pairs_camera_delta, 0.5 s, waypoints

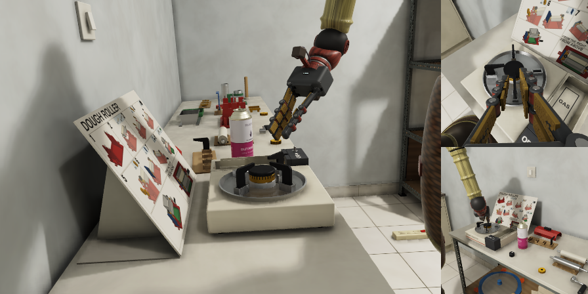R 141 -41 852, -51 80 -33, -69 -14 71, 20. Base. Camera 371, -7 -96 -27

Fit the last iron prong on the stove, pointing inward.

position x=+0 y=+1 z=-2 rotation rx=+0.2 ry=+0.0 rz=+0.0 | base forward=+11 left=-24 turn_left=+0.0
